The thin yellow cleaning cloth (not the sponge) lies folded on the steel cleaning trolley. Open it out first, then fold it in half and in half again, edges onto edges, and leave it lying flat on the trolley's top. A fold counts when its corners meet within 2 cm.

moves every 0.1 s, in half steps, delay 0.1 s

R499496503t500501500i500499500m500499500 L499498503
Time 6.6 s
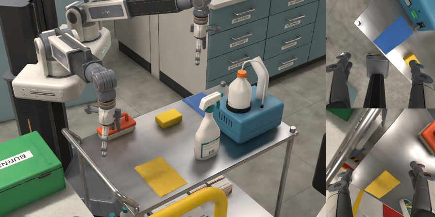C535 R447756568499600500520500598126t500425646i512574647m488574647e437699590 L536736690499600501480500402126t500575645i512426647m488426647e515681703

R503498501500506500500t500509500i500491500m500491500
R511500499500516500500t500512500i500488500m500488500
R520502499500526500500t500511500i500489500m500489500
R526502498500532500500t500508499i500490499m500490499 L498496501
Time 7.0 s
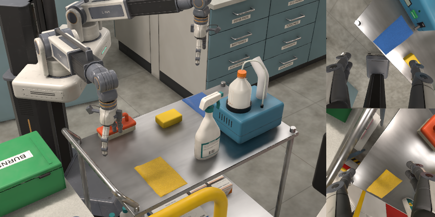C535 R451756568499600500534500594107t500437646i512561647m488561647e439699589 L536736690499600501480500402126t500575645i512426647m488426647e515681703

R528502497500534500500t500507500i500489500m500489500
R528502497500536500500t500506500i500489500m500489500
R528504497499536498500t500506500i500488500m500488500
R527504495499536498500t500507500i500489500m500489500
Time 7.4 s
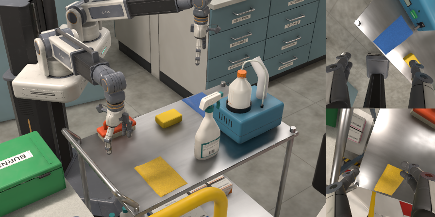C535 R457758566499600500558500582087t500445646i512548647m488548647e445700588 L536736690499600501480500402126t500575645i512426647m488426647e515681702

R525502496500536500500t500507500i500489500m500489500
R526502498500536500500t500508500i500489500m500489500
R528504497500536500500t500509500i500495500m500495500
R528502497500536500500t500509500i500495500m500495500
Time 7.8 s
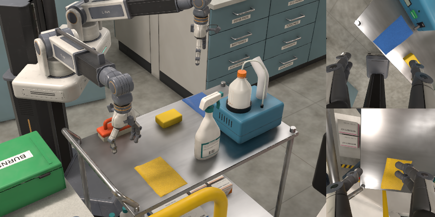C535 R463759565499600500576500565069t500452646i512538647m488538647e450701586 L536736690499600501480500402126t500575645i512426647m488426647e515681702

R528502497500536500500t500509500i500498500m500498500
R526502498499536498500t500498500i500499500m500499500
R526502498501536497500t500508499i500491499m500491499
R528502497502536499500t500504500i500499500m500499500
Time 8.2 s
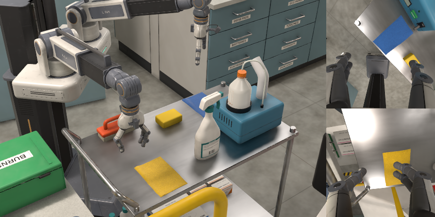C535 R469760565500600501591500542061t500458646i512536647m488536647e455702585 L536736690499600501480500402126t500575645i512426647m488426647e515681702

R527504495500536500500t500512499i500492499m500492499
R527504495500536500500t500501500i500503500m500503500
R528502497500536500500i500503500m500503500
R526502498500534500500
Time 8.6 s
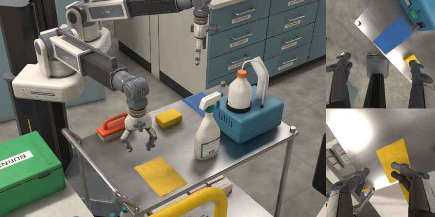C535 R475761563500600501599500516052t500464645i512533646m488533646e461703583 L536736690499600501480500402126t500575645i512426647m488426647e515681702

R526502498499534498500
R528502497499536498500
R528502497500536500500
R527502495500536500500
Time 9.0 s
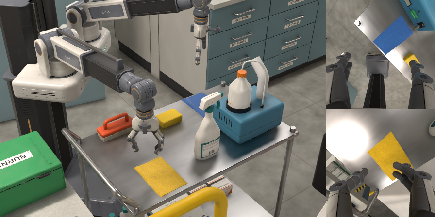C535 R482763562500600501599500486056t500463645i512535647m488535647e467704582 L536736690499600501480500402126t500575645i512426647m488426647e515681702

R525502496500536500500
R526502498500536500500
R528504497500536500500
R528504497499536498500
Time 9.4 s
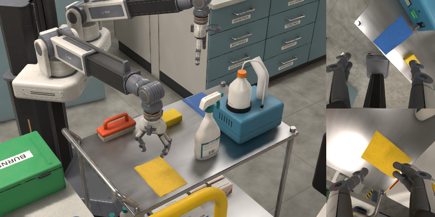C535 R488764561500600501593500462056t500463645i512535647m488535647e472705580 L536736690499600501480500402126t500575645i512426647m488426647e515681702

R523502497499536498500
R518502500500536500500
R512502501500536500500
R507502501500536500500
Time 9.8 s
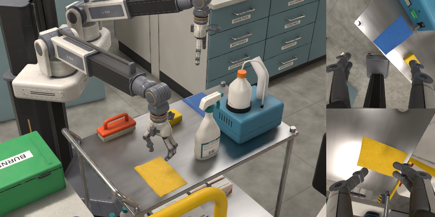C535 R492765560500600500579500438056t500463645i512535647m488535647e476706580 L536736690499600501480500402126t500575645i512426647m488426647e515681702

R504502503500536500500
R502502504500536500500
R499502503500534500500
R501502502500534500500
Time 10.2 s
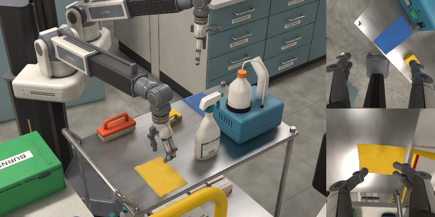C535 R493767561500600501557500418056t500463645i512535647m488535647e477707580 L536736690499600501480500402126t500575645i512426647m488426647e515681702

R501502502499536498500
R502502504497536499500
R499502503498536501500
R499502503500536500500
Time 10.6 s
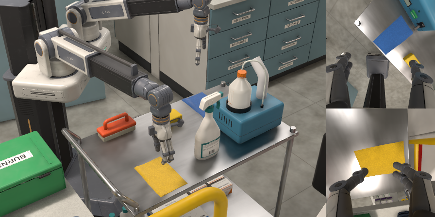C535 R493768561500600499535499406056t500463645i512535647m488535647e478708581 L536736690499600501480500402126t500575645i512426647m488426647e515681702

R501504502500536500500
R502504504500536500500
R502502504500536500500
R499502503500536500500
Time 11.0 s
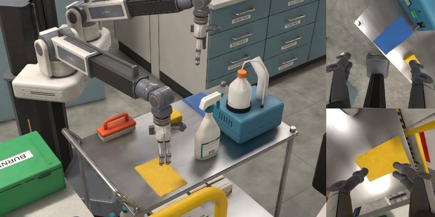C535 R494769561500600499508499400056t500463645i512535647m488535647e478709581 L536736690499600501480500402126t500575645i512426647m488426647e515681702

R499502503500536500500
R499502503500536500500
R501502502500534500500
R501502502500534500500
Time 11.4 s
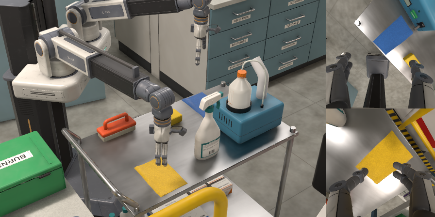C535 R494771561499600499478499402056t500463645i512535647m488535647e479711581 L536736690499600501480500402126t500575645i512426647m488426647e515681702

R502502504500536500500
R502502504500536500500
R501502502500536500500
R499502503498536501500
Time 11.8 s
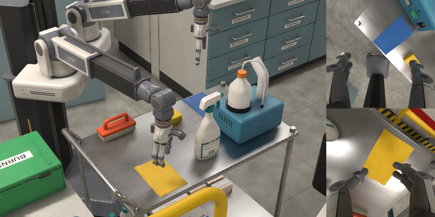C535 R495772561499600500452499412056t500463645i512535647m488535647e479712581 L536736690499600501480500402126t500575645i512426647m488426647e515681702

R499502503498536501500
R501502502499536498500
R501504502499536498500
R499504503500536500500
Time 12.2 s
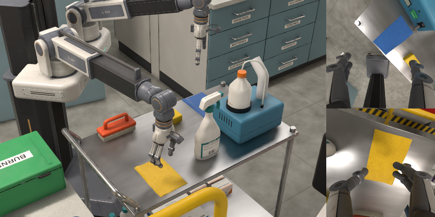C535 R495773561499600499432499426056t500463645i512535647m488535647e480713581 L536736690499600501480500402126t500575645i512426647m488426647e515681702

R502514504500534500500
R502530504500534500500
R499544503500526500500
R499552503500512500500
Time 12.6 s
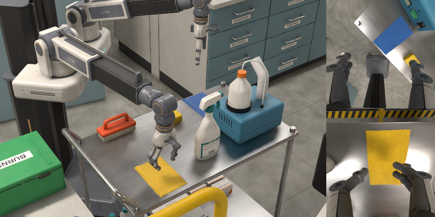C535 R496780562499600499417499445056t500463645i512535647m488535647e480718581 L536736690499600501480500402126t500575645i512426647m488426647e515681702

R499542503
hold
hold
hold
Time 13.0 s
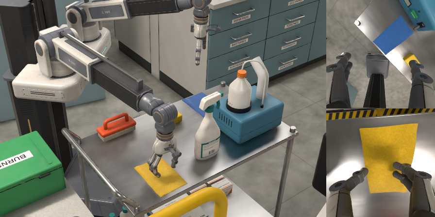C535 R496785562499600499416499446056t500463645i512535647m488535647e481723581 L536736690499600501480500402126t500575645i512426647m488426647e515681702

R498496501
hold
R496494502
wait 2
R494496501
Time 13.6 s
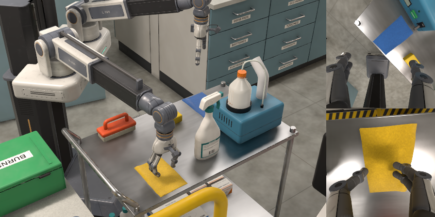C535 R496785562499600499416499446056t500463645i512535647m488535647e480723581 L536736690499600501480500402126t500575645i512426647m488426647e515681702

R479496497
R464496496500502500500
R471496496
hold
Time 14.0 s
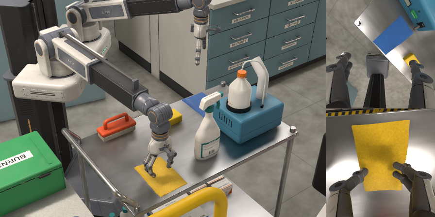C535 R490785561499600500416499446056t500463645i512535647m488535647e476723581 L536736690499600501480500402126t500575645i512426647m488426647e515681702

hold
hold
R499500503
R499504503
R498506501
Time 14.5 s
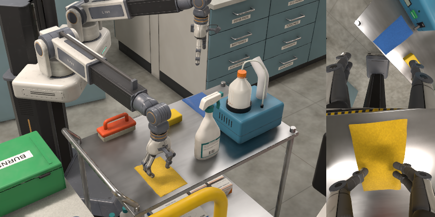C535 R491786561499600500416499446056t500463645i512535647m488535647e476724581 L536736690499600501480500402126t500575645i512426647m488426647e515681702

R498508501
R498508501
R499508503
R499508503
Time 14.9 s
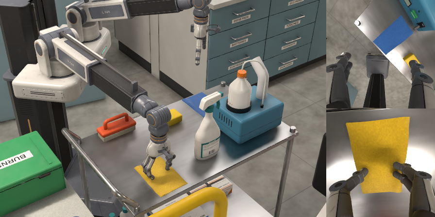C535 R490788561499600500416499446056t500463645i512535647m488535647e476726581 L536736690499600501480500402126t500575645i512426647m488426647e515681702

R499508503
R498496501
hold
hold
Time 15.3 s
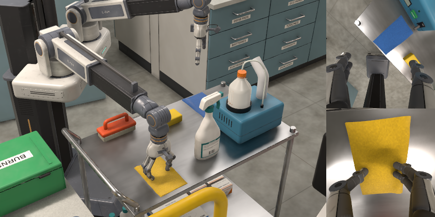C535 R491788561499600499416499446056t500463645i512536646m488536646e476726581 L536736690499600501480500402126t500575645i512426647m488426647e515681702

hold
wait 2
R498498505
R497498521500492500500
R494498541500482500500
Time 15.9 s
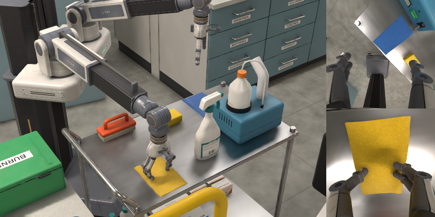C535 R490788561499600499416499446056t500463645i512536646m488536646e475726582 L536736690499600501480500402126t500575645i512426647m488426647e515681702

R493500557500474500500
R490500565500470500500
R492500569500470500500
R492500569500470500500
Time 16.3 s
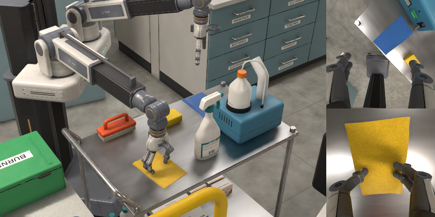C535 R489788574499600499428499430056t500463645i512536646m488536646e473726595 L536736690499600501480500402126t500575645i512426647m488426647e515681702

R492500569500468500500
R492500569500468500500
R491500563500472500500
R493502553500476500500
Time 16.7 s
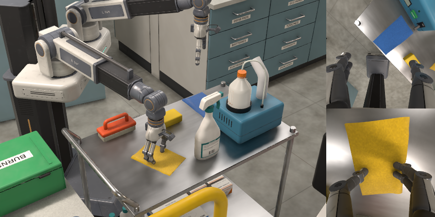C535 R488788588499600498446498416056t500463645i512536646m488536646e470726608 L536736690499600501480500402126t500575645i512426647m488426647e515681702

R496502531500486500500
R497500513
hold
hold
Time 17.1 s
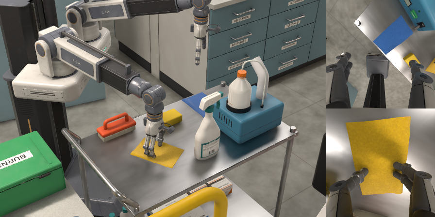C535 R487788594500600498454498411056t500463645i512536646m488536646e469726612 L536736690499600501480500402126t500575645i512426647m488426647e515681702

R508488512t500503500i500497500m500497500
R516476523t500511500i500488500m500488500
R521480528t500507499i500495499m500495499
R521492528t500521495i500484497m500484497
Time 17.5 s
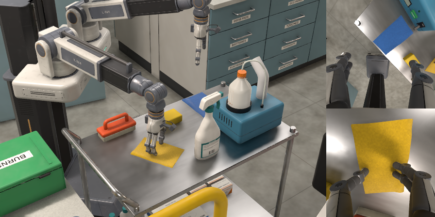C535 R490786597499600498454498411045t500469645i512531647m488531647e472723615 L536736690499600501480500402126t500575645i512426647m488426647e515681702

R520496526t500504500i500496500m500496500
R519498524501498502500t500508498i500493499m500493499
R515506521t500517494i500485496m500485496
R513512518500500500500t500497502i500501501m500501501
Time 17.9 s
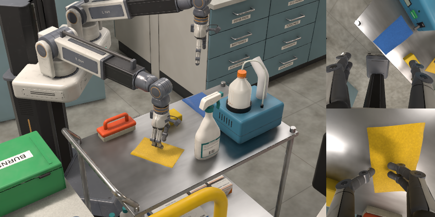C535 R494786602499600499454498411027t500479643i512522645m488522645e476724619 L536736690499600501480500402126t500575645i512426647m488426647e515681702

R505508511t500493503
hold
R498498501
hold
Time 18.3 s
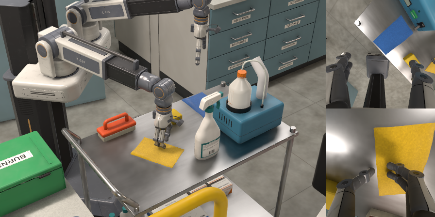C535 R495788604499600499454498411030t500476645i512523646m488523646e477725620 L536736690499600501480500402126t500575645i512426647m488426647e515681702

hold
R498498501
R498500501
R498502501
R498502501
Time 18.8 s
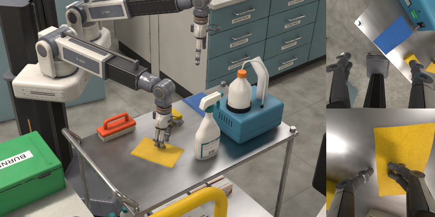C535 R496788604499600499454498411032t500475645i512524646m488524646e477726620 L536736690499600501480500402126t500575645i512426647m488426647e515681702

R498502501
R498496501
hold
hold
hold
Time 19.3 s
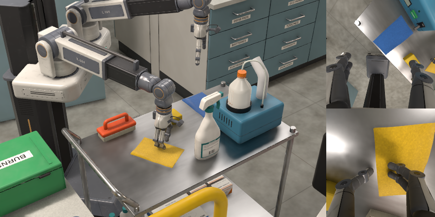C535 R496788604499600499454498411032t500475645i512524646m488524646e477725620 L536736690499600501480500402126t500575645i512426647m488426647e515681702

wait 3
R498496501
hold
hold
R499496503t500504500i500496500m500496500
Rt500505500i500495500m500495500
hold
Rt500505500i500495500m500495500
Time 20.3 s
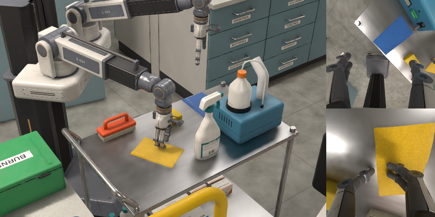C535 R496788604499600499454498411023t500480645i512519646m488520646e477725620 L536736690499600501480500402126t500575645i512426647m488426647e515681702

Rt500505500i500495500m500495500
Rt500505500i500495500m500495500
Rt500505500i500495500m500495500
Rt500505500i500495500m500495500
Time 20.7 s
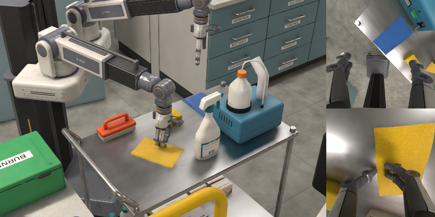C535 R496788604499600499454498411013t500485645i512515647m488515647e477725620 L536736690499600501480500402126t500575645i512426647m488426647e515681702

Rt500505500i500495500m500495500
Rt500505500i500495500m500495500
Rt500505500i500495500m500495500
Rt500505500i500495500m500495500
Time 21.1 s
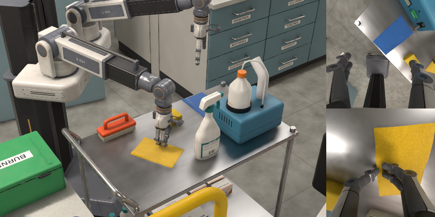C535 R496788604499600499454498411002t500491645i512509647m488509647e477725620 L536736690499600501480500402126t500575645i512426647m488426647e515681702

Rt500505500i500495500m500495500
Rt500505500i500495500m500495500
Rt500505500i500495500m500495500
Rt500503500i500497500m500497500
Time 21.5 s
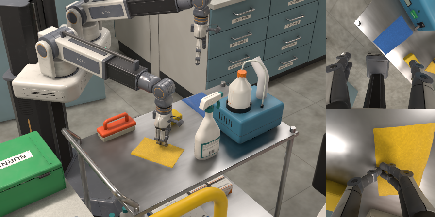C535 R496788604499600499454498411000t500495646i512505648m488505648e477725620 L536736690499600501480500402126t500575645i512426647m488426647e515681702

Rt500505498i500496498m500496498
R498498501t500506497i500495498m500495498
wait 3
R496482497502500499500
R494468492505502497500
R494464492507502496500i500496498
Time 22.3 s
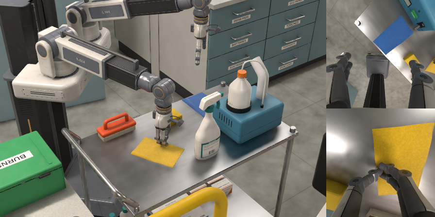C535 R495785603500600500454500411000t500496646i512503647m488504647e476723618 L536736690499600501480500402126t500575645i512426647m488426647e515681702

R495468494505500497500
R496480497504500498500
Rt500498500i500501500m500500499
hold
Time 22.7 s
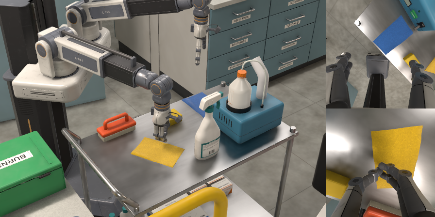C535 R495781602501600504453504412000t500496646i512503647m488504647e475720616 L536736690499600501480500402126t500575645i512426647m488426647e515681702

Rt500499500
Rt500501499i500499499
Rm500499500
Rt500502499
Ri500498499m500498499
Rm500498499
R498500501i500499499m500499499
R502514508494500501500t500496500i500504500m500504500
R504526513490498503500t500487501i500513501m500513501
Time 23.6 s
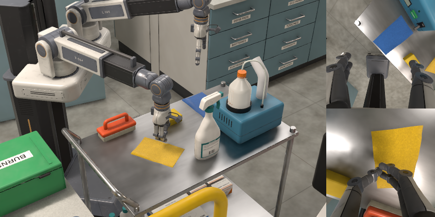C535 R495782602501600503453503412000t500495645i512504646m488504646e475721617 L536736690499600501480500402126t500575645i512426647m488426647e515681702

R503520510493498504500t500481500i500519500m500519500
R500506504t500483500i500517500m500517500
hold
R498498501
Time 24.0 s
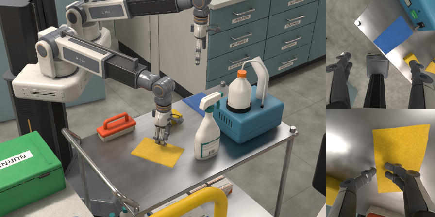C535 R495786603499600499454498411026t500478645i512521646m488521646e476723619 L536736690499600501480500402126t500575645i512426647m488426647e515681702

R499506503
R499516503
R499512503498500501500
hold
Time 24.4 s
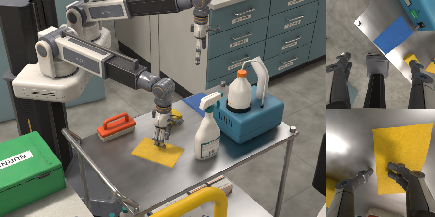C535 R496788604499600499454498411032t500475645i512524646m488524646e477725620 L536736690499600501480500402126t500575645i512426647m488426647e515681702

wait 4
R498498501
hold
hold
hold
Rt500505500i500495500m500495500
hold
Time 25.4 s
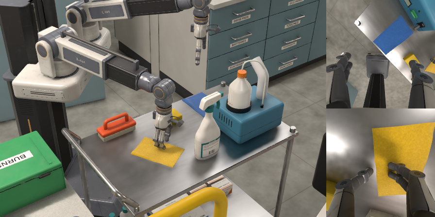C535 R496788604498600498454498411031t500476645i512523646m488523646e477726620 L536736690499600501480500402126t500575645i512426647m488426647e515681702

hold
Rt500505500i500495500m500495500
Rt500505500i500496500m500495500
Ri500496500
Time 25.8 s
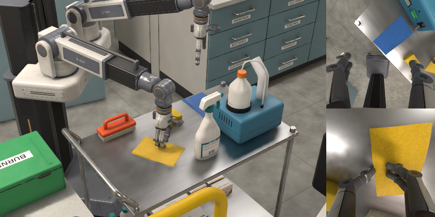C535 R496788604498600498454498411019t500482645i512518646m488517647e477725620 L536736690499600501480500402126t500575645i512426647m488426647e515681702

Rt500505500i500495500m500495500
Rt500505500m500495500
Ri500495500m500495500
Rt500505500i500495500m500495500
